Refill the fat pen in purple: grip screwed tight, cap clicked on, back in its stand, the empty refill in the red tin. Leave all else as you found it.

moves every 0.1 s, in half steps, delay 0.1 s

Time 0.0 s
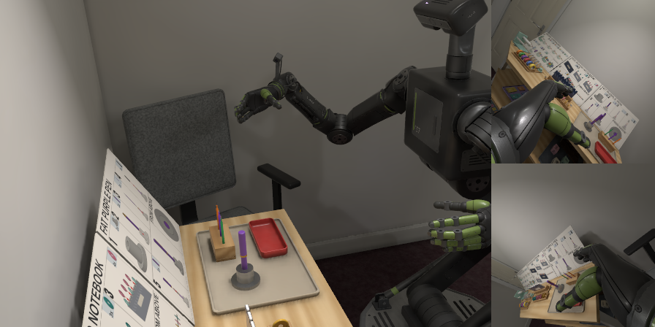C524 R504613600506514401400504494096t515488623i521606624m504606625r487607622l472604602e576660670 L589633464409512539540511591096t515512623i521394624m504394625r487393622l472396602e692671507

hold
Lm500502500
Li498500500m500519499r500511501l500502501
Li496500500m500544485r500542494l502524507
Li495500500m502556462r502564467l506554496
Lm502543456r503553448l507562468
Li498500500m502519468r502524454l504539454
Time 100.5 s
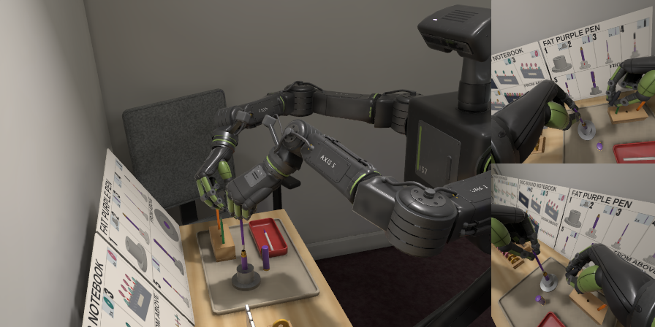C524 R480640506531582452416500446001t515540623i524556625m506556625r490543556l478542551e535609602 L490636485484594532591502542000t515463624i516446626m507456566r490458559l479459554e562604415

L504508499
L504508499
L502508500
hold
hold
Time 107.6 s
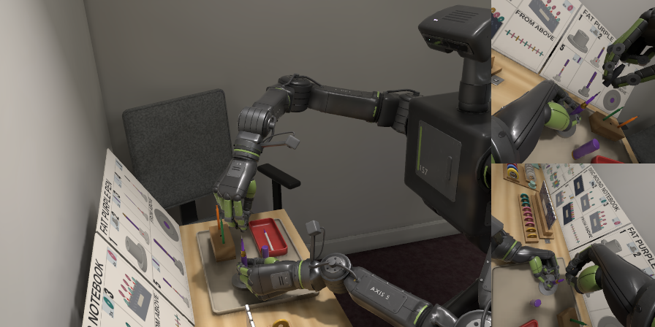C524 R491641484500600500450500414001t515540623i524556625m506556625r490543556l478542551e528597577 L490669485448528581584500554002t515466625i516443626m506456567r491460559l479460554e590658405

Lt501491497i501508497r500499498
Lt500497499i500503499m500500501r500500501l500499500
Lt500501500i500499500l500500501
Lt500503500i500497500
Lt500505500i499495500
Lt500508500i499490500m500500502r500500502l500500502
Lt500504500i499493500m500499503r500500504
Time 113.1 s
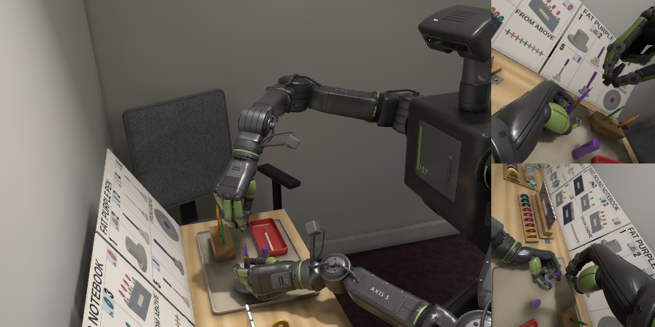C524 R491641484500600500450500414001t515540623i524556625m506556625r490543556l478542551e528597577 L490669485448528581584500554011t515471624i516435625m507456570r490460564l479461558e590659406

Lr500500501
Lm499500502r500500501
Lm499500502
Lm500500502
hold
L502496500
L507494486t501496499i500504499r500500499
L510492473t500497500i499502500r500500501
L509494479i500503499r500500499
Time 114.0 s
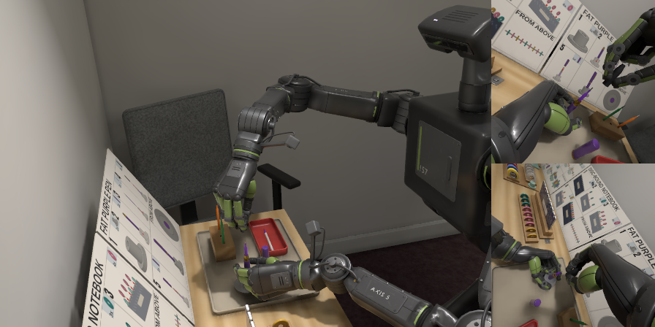C524 R491641484500600500450500414001t515540623i524556625m506556625r490543556l478542551e528597577 L491668483448528581584500554011t515471624i516435625m507457574r490460566l479461559e591658403

Lt501494499i501506498m500500497r500500498l500499498
Lt500501500i500501500m499500500r499500500l500499500
Lt500497499i500504499m500500499r500500499l500499499
Lt500499501i500499501m500500502r500500502l500500501
Li500501501
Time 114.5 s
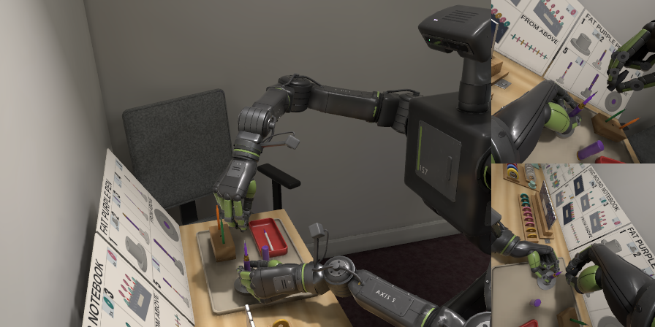C524 R491641484500600500450500414001t515540623i524556625m506556625r490543556l478542551e528597577 L491668481448528581584500554005t515468623i516439624m506457573r490460565l479460559e592657403

Lt500498501i500500501r500500501
Lt500496501i500503501
Lt500496500i500504500
Lt499500500i501505500
Lt500496499i500503499
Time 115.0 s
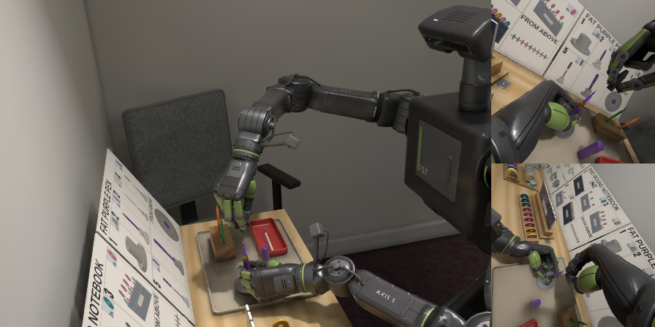C524 R491641484500600500450500414001t515540623i524556625m506556625r490543556l478542551e528597577 L491668481448528581584500554002t515466625i516441626m506457574r490460566l479461559e592657403

Lt500492498i501506498m500500499r500500499l500500499
Lt501486496i501509497m500500497r500500497l501500497
hold
Li502510497m500500497r500500497
Lm500500497r500500497l501500498
